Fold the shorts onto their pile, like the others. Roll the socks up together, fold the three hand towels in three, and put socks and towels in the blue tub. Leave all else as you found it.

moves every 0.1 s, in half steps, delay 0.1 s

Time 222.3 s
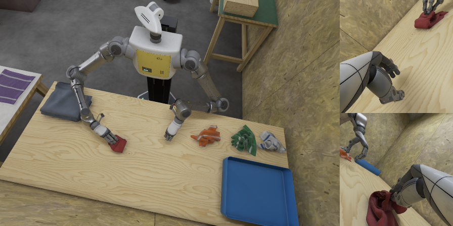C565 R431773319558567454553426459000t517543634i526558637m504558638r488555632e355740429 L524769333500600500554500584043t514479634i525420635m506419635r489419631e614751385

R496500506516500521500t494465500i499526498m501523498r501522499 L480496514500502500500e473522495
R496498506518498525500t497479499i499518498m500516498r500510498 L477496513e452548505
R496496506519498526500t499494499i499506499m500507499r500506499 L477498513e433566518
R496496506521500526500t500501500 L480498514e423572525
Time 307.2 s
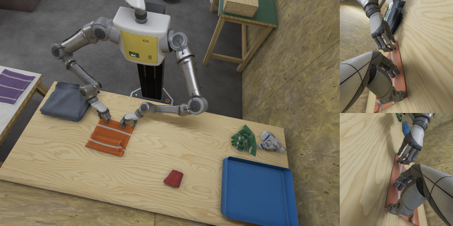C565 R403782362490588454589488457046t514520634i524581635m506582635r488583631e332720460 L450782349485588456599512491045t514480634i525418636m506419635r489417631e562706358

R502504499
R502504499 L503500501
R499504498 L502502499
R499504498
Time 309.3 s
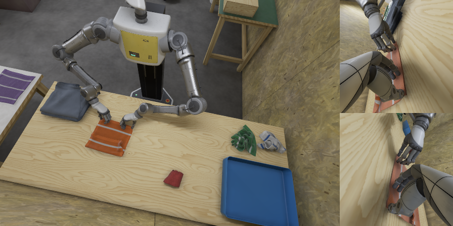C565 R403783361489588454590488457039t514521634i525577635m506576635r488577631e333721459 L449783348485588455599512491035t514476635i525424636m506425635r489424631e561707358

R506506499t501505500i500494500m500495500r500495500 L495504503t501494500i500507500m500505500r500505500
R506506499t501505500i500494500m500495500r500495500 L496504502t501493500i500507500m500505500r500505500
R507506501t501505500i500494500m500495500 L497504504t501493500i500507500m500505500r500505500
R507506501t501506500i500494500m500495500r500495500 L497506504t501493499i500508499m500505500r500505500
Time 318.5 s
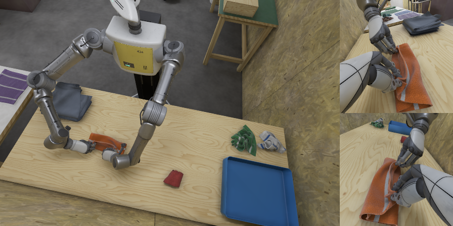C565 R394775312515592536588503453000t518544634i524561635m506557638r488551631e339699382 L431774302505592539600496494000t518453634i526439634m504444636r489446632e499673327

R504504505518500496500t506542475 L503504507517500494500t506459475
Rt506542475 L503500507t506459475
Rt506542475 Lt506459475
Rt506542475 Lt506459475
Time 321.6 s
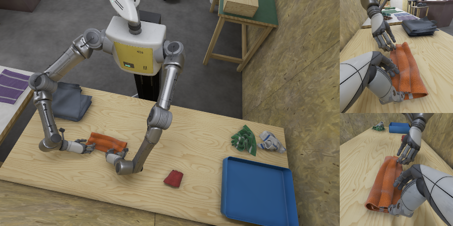C565 R388774314518588545589506454050t513518634i525584635m507584635r488584632e340700380 L438774300508588547600494494050t513482634i525416635m507416635r489416631e507685327

R479448512477500507500 L529448502477500507500e572442484
R483446526471500509500 L531446514471500509500e583428489
R487448539468500508500 L532448527469500510500
R493450550468500508500 L534448539469500510500
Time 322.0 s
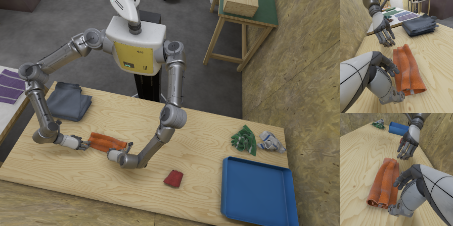C565 R384764316512595528588502453050t513518634i525584635m507584635r488584632e331691389 L443764300503595530600499494050t513482634i525416635m507416635r489416631e522671324

R494452554472500506500 L534450544473500508500
R499460545478500506500 L529460537478500506500
R500472533486500504500 L522472527486500504500
R501486517494500501500 L511486515495500503500
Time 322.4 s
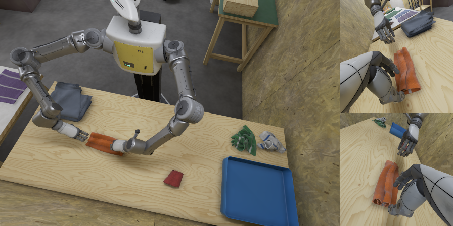C565 R382755325507599509588498453050t513518634i525584635m507584635r488584632e321681405 L449755307498599511600503495050t513482634i525416635m507416635r489416631e538657325

hold
hold
R503498501 L503498501
hold
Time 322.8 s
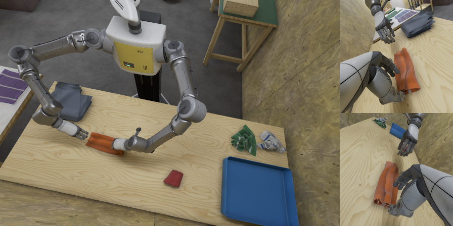C565 R382755326507599508588497453050t513518634i525584635m507584635r488584632e320680408 L449754308497599510600503494050t513482634i525416635m507416635r489416631e541656326

hold
R511504504495496503500 L493506508496502500500
R520512504491494504500 L483514515489504501500
R533522504486490507500 L471522523485504501500
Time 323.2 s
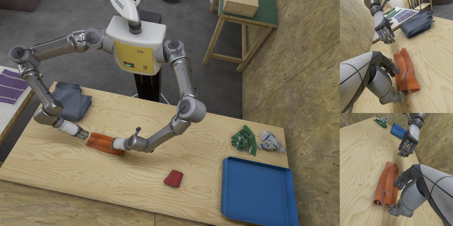C565 R383755326506600505589497455050t513518634i525584635m507584635r488584632e320680408 L448755308498600508600503493050t513482634i525416635m507416635r489416631e541656326

R541526503482486509500 L462524527480506500500
R546528505477484508500 L459528530477508502500
R545528506477484508500 L461528529475508503500
R539530508476484509500 L466528527474508501500
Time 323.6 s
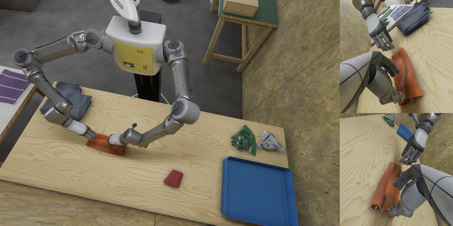C565 R391761326501600492593497464050t513518634i525584635m507584635r488584632e321684407 L440761313497600493599502488050t513482634i525416635m507416635r489416631e534658325

R534528506476482509500 L471526523476508500500
R527526505476482509500 L478526519476508500500
R520526506477484508500e504522500 L485526516477508502500
R513534505485490505500e506526499 L494534510483506501500
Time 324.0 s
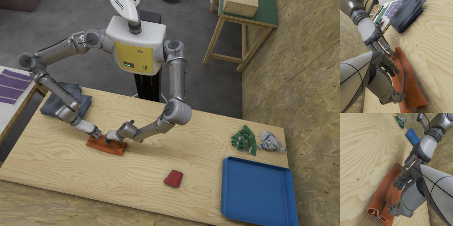C565 R397767326496597475597498477050t513518634i525584635m507584635r488584632e322691407 L434767316496597476598500482050t513482634i525416635m507416635r489416631e526660324

R505540502491494504500 L500542504491502500500
R501540497 L501540497
R500530496 L500530496498500501500
R501514497 L501514497
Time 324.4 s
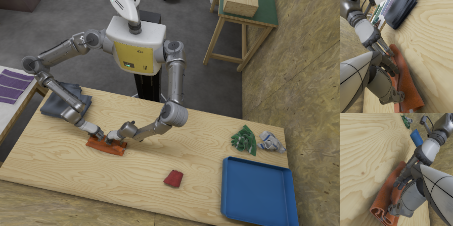C565 R397776326495595469598499481050t513518634i525584635m507584635r488584632e323698407 L433776316495595470598499481050t513482634i525416635m507416635r489416631e523668324

hold
R502498504 L503498501
hold
hold
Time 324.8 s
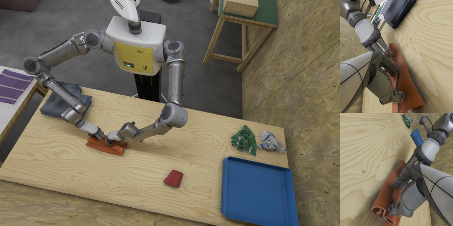C565 R397777326495595469598499481050t513518634i525584635m507584635r488584632e323698407 L433777316495595470598499481050t513482634i525416635m507416635r489416631e523669324

hold
hold
L500498500
hold
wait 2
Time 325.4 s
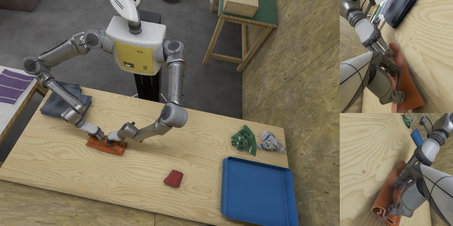C565 R397777326495595469598499481050t513518634i525584635m507584635r488584632e323698407 L432777316495595470598499481050t513482634i525416635m507416635r489416631e523669324

R502504499 L503502501
R501508497 L501506497
R499508489 L500508491
R500506480 L499506483
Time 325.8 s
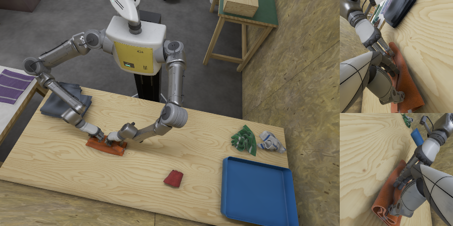C565 R397778325495595469598499481050t513518634i525584635m507584635r488584632e324698407 L432778315495595470598499481050t513482634i525416635m507416635r489416631e523670324

R498502477 L496504478
R495498476 L496500478
R495498476 L495498476
R495498476 L495498476
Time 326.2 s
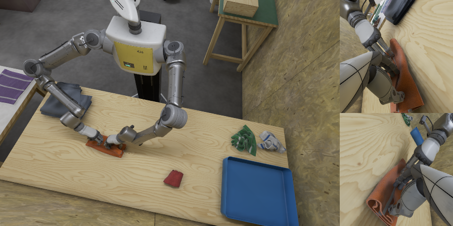C565 R396779319495595470598499481050t513518634i525584635m507584635r488584632e326698403 L431779309495595470598499481050t513482634i525416635m507416635r489416631e523673324

R495496476 L495498476
R495496476 L495498476
R495498476 L493498477
R495498476 L493498477
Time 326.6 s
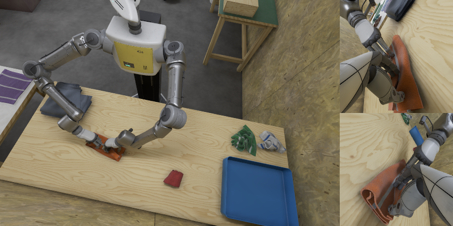C565 R394779314495595469598499481050t513518634i525584635m507584635r488584632e327698400 L430779305495595470598499481050t513482634i525416635m507416635r489416631e522674324

R496498478 L495498476
R495498476 L495500476
R495498476 L495500476
R495498476 L495498476
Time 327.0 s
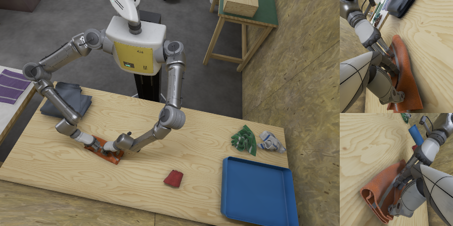C565 R393779308495595469598499481050t513518634i525584635m507584635r488584632e328698396 L428779299495595470598499481050t513482634i525416635m507416635r489416631e521676324

R495498476 L495498476
R495498476 L495498476
R495496476 L495498476
R496496478 L495496476
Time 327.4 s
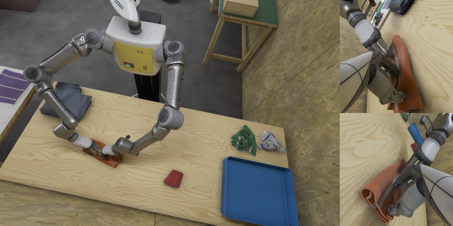C565 R391779303495595469598499481050t513518634i525584635m507584635r488584632e331698393 L427779293495595470598499481050t513482634i525416635m507416635r489416631e520679324

R496498482 L496496482
R497498488 L498496486
R500496496
R502496499 Lt500500501
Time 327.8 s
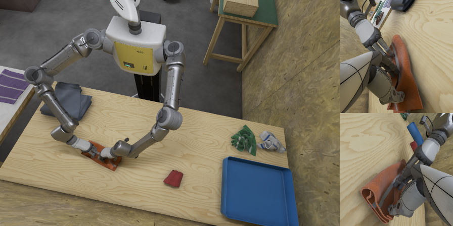C565 R390779299495595470598499481050t513518634i525584635m507584635r488584632e332698390 L426779289495595470598499481050t513482634i525416635m507416635r489416631e518680325

hold
hold
Lt500500499
R503492501t500503500i500497500m500497500r500497500 L503494501t501496499i500503500m500503500r500503500
R499480503t501505500i500495500m500495500r500495500 L503480501t501494500i500505500m500505500r500505500
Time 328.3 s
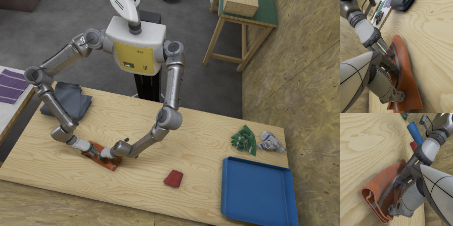C565 R390779299495595469598499481049t513518634i525583635m507584635r488583632e332698390 L426779289495595470598499481048t513481634i525417635m507416635r489416631e518680325

R497468504499502498500i500495500r500494500e495480498 L504468500t501496500i500505500m500505500r500505500
R499460503501508497500t501504500i500495500m500495500r500495500 L505460502503496501500t501496500i500505500m500505500r500505500
R502464504503516496500t500503500i500498500m500499500r500496500 L506464504504490500500t501488498i500507499m500504499r500506500
R504476503505524496500t502521495i499489497m500494498r500496500 L505474502505484502500t500501500i500501500m500501500r500501500
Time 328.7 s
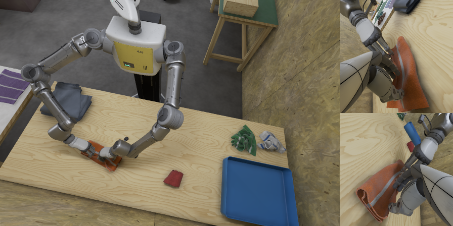C565 R390772299495595471597498475038t514523634i525577635m507578635r488577632e330693391 L426772289496596471599500484034t515474634i525424635m507423635r489423631e519673324

R504486503506530495500t504537487i498480494m500489496r500496500 L503488501508480503500t500501500i500501500m500501500r500501500
R504492503506532495500t500498501i500501501m500499501r500501500 L503492501508478503500i500498501r500499500
R504492505504532494500i501509503m500503502 L504492503507478501500
R506490508504532494500 L504490505507480501500
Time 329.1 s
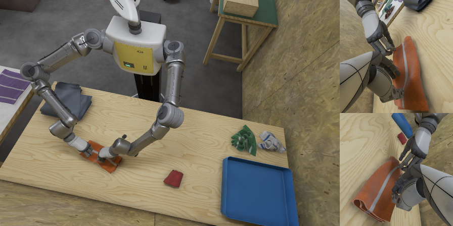C565 R390770299493597476590496456013t517541631i524568634m507572634r488575632e329694393 L427770289498597475600502498035t514475634i525424636m507424635r489424631e518670324

R507490510506532493500 L503490505508480503500
R508490507506534493500 L504490505508478503500
R508492507506534493500 L504490505507478501500
R507492510505532496500 L504492505505480502500
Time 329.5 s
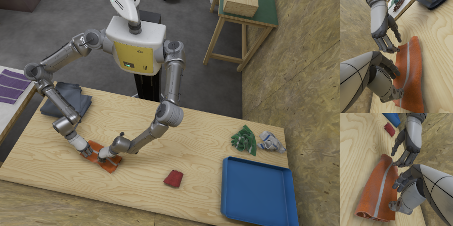C565 R391768301492598482576494436034t514526634i525576636m507576635r488576632e329699397 L427768290500598481599503514035t514475634i525423636m507424635r489423631e517666324

R505492511505532496500 L503492505506480504500
R507490510504532494500 L504490505508478503500
R510490511506532493500 L507490506507478501500
R509492514506532495500 L505490506507480501500
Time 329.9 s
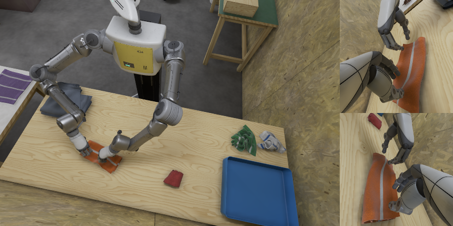C565 R392767303493599487558494419034t514526634i525576636m507576635r488576632e329706401 L428767291501599486596503529035t514475634i525423636m507424635r489423631e516662324

R509492514506532495500 L505492506508480503500
R509492514505532496500 L505492506508478503500
R509490514505532496500 L505490506507478501500e480478505
R507490514506532495500 L503490507507480501500e478478506
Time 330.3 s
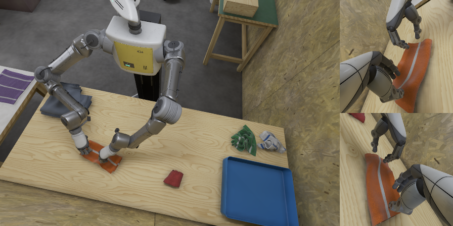C565 R393766306495600493537495407034t514526634i525576636m507576635r488576632e331712403 L428766292501600492590503544035t514475634i525423636m507424635r489423631e514658325

R509490514506532493500 L505490506507480501500e480482505
R509492514506532495500 L507492506507478501500
R509492514505530496500 L507492506505480502500
R510492511503522496500 L505492506505486502500
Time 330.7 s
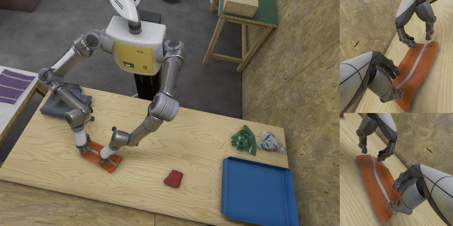C565 R394764309499600498514498401034t514526634i525576636m507576635r488576632e334717403 L429764293501600498582501557035t514475634i525423636m507424635r489423631e511653326

R506496508504514498500 L504494505503490501500
R503496505502508499500
L502498504500498500500
R503498501
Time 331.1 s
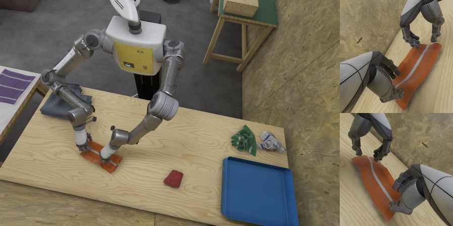C565 R395763310501600500504500400034t514526634i525576636m507576635r488576632e335719403 L429763294500600500578500562035t514475634i525423636m507424635r489423631e510651326

hold
R503500501 L502500499
R501502497 L502502495
R500506496 L500506491
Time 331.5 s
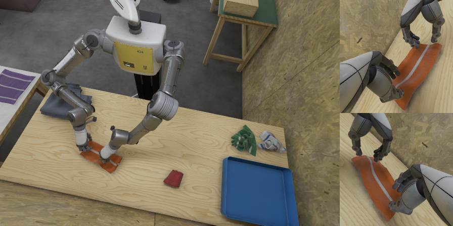C565 R395764310501600500504500400034t514526634i525576636m507576635r488576632e336720403 L429764294500600500578500563035t514475634i525423636m507424635r489423631e510651326

R498508492 L500508487
R498512490501498502500 L501512484
R497512488 L500512480
R498514490 L500514480
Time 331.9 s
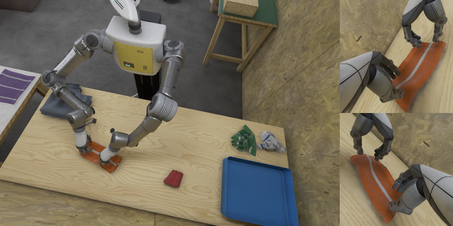C565 R394766307500600500505500400034t514526634i525576636m507576635r488576632e337720402 L429766290500600500578500563035t514475634i525423636m507424635r489423631e509655326

R498514490e505500491 L500512482
R498514490 L501514484
R498512490 L500514482
R500514491 L499516485
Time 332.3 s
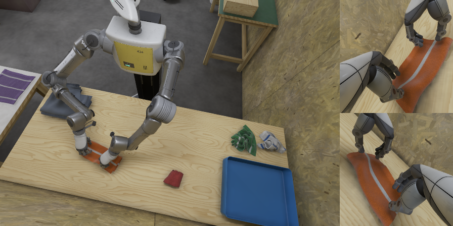C565 R393769305500600500505500400034t514526634i525576636m507576635r488576632e337720401 L428769286500600500578500563035t514475634i525423636m507424635r489423631e508658326

R499518494 L501518488
R501520497 L503520492
R501522502501500502500 L504520498
R503522505 L504522503501500502500
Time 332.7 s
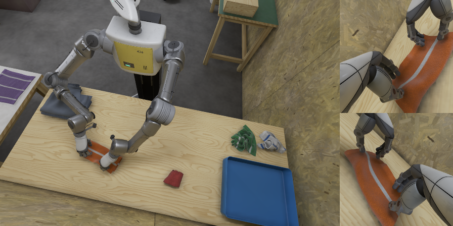C565 R393774303500600500505500400034t514526634i525576636m507576635r488576632e339722401 L428774283500600500578500563035t514475634i525423636m507424635r489423631e508663325

R505522506 L503522507
R506522508 L505520511
R507518510 L507518514
R507514514 L510514517
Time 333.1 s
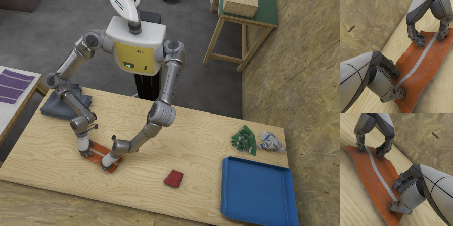C565 R393779305500600501505501400034t514526634i525576636m507576635r488576632e340725402 L429779285500600501578500562035t514475634i525423636m507424635r489423631e509668325

R509506518 L512508521
R509500518 L513502523
R507498514 L511498519
R506498508 L507498514
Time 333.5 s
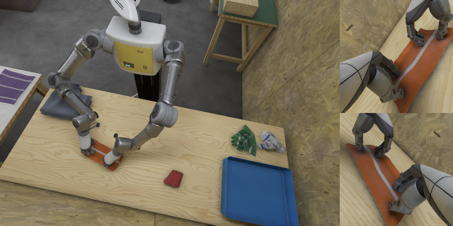C565 R395780308499600501505501400034t514526634i525576636m507576635r488576632e340727404 L431780289500600500578500563035t514475634i525423636m507424635r489423631e511670325

hold
hold
hold
hold
R502482504 L504482503
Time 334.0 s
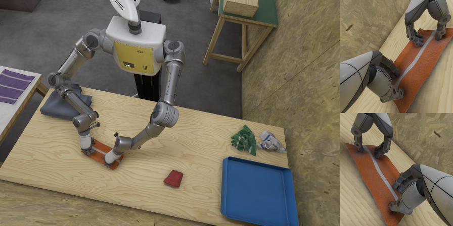C565 R395781308500600501505501400034t514526634i525576636m507576635r488576632e340727404 L431780290500600500578500563035t514475634i525423636m507424635r489423631e512669325

R502462504497498499500 L504462503
R499442507497494499500 L507442506499504498500e496446502
R496432515500490500500 L517432512499508498500e508434503
R490432525500486500500 L533432522500508500500e528436502
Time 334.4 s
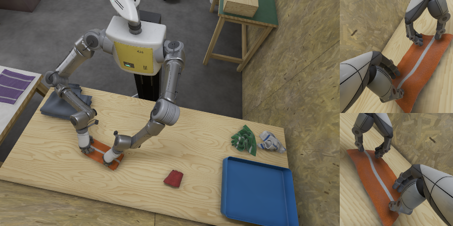C565 R395772309500600499508499400034t514526634i525576636m507576635r488576632e338724405 L432772290500600500579500561035t514475634i525423636m507424635r489423631e513662325

R488440535500484500500 L548440531500508500500
R486444540500484500500 L555446536500510500500
R483448543502486499500 L555450538502510499500
R481450544502488499500e463444529 L555452538502508499500
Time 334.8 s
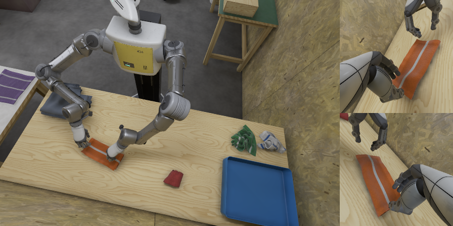C565 R391760316500600499519499402034t514526634i525576636m507576635r488576632e330714408 L441759297500600499583501556035t514475634i525423636m507424635r489423631e522649325

R483454543500488500500e468444526 L553452537502508499500
R488460535500490500500 L546462532
R492470526502494499500 L534472521500504500500
R495484513 L521486512
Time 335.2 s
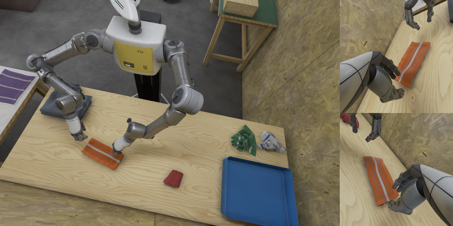C565 R388751324500600499527499404034t514526634i525576636m507576635r488576632e322703415 L451751304500600499585500552035t514475634i525423636m507424635r489423631e533639328

hold
L503498501502500499500
hold
hold
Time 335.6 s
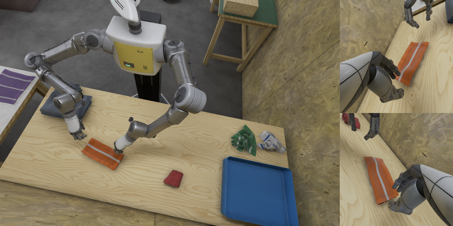C565 R387750325501600500527500404034t514526634i525576636m507576635r488576632e321700417 L452750304500600500586500551035t514475634i525423636m507424635r489423631e536638329

hold
R504498503
B500501500
L501500502 B498505500
B496511500
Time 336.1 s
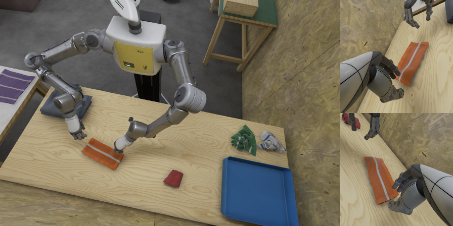C565 R387750325501600500527500404034t514526634i525576636m507576635r488576632e321700417 L452749304500600500586500551035t514475634i525423636m507424635r489423631e536637329

B493518501
B491523501
B489529501
B487534501
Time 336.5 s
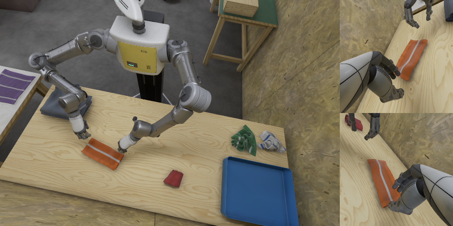C565 R395750326501600500527500404034t514526634i525576636m507576635r488576632e328700418 L460750306501600500586500551035t514475634i525423636m507424635r489423631e543638331

B484540501
B483544501
B481549501
B480553502
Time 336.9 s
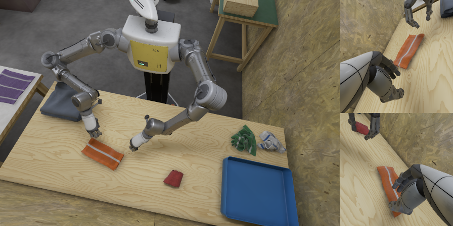C565 R412750330501600500527500404034t514526634i525576636m507576635r488576632e346700421 L477750309501600500586500552035t514475634i525423636m507424635r489423631e561638334

B478557502
B477560502
B475563502
B474565502
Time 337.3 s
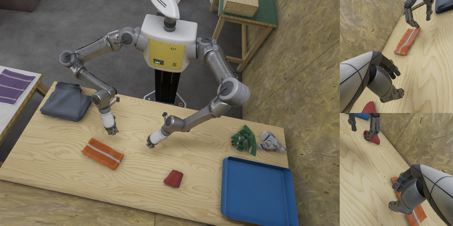C565 R438750335501600500528500404034t514526634i525576636m507576635r488576632e371700425 L503750314500600500585500552035t514475634i525423636m507424635r489423631e586638340

B474567502
B474568502
B473569502
B473570503
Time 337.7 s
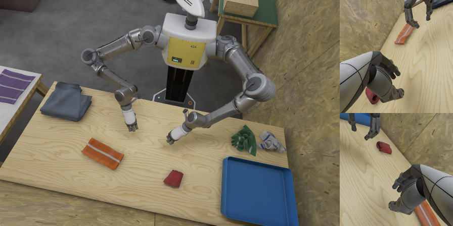C565 R469750341501600500528500404034t514526634i525576636m507576635r488576632e401700431 L534750321500600500585500553035t514475634i525423636m507424635r489423631e617638347

B473570503
B473569502
B473568502
B474566502
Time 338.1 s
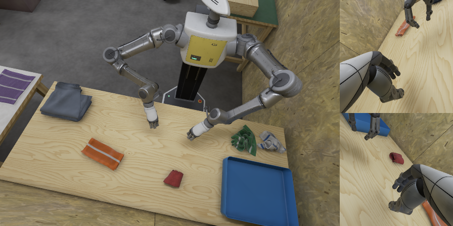C565 R501750347500600500529500404034t514526634i525576636m507576635r488576632e432700437 L566750328500600500585500553035t514475634i525423636m507424635r489423631e649638354

B476564502
B477561502
B478558502
B479554502
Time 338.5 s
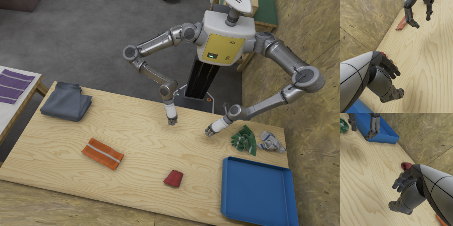C565 R530750353500600500530500405034t514526634i525576636m507576635r488576632e461700443 L596750334500600500584500554035t514475634i525423636m507424635r489423631e678638361

B480550501
B482546501
B484541501
B486536501
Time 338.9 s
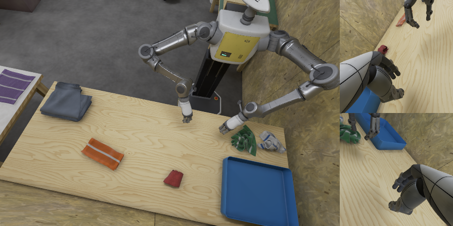C565 R554750359500600500530500405034t514526634i525576636m507576635r488576632e484700448 L619750340500600500584500554035t514475634i525423636m507424635r489423631e701638367

B488531501
B490525501
B492519501
B495514501
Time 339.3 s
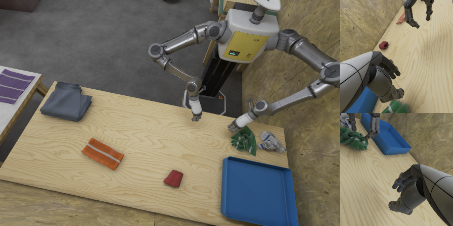C565 R568750362500600500530500405034t514526634i525576636m507576635r488576632e499700451 L634750343500600500584500554035t514475634i525423636m507424635r489423631e716638371

B498508500
hold
hold
hold
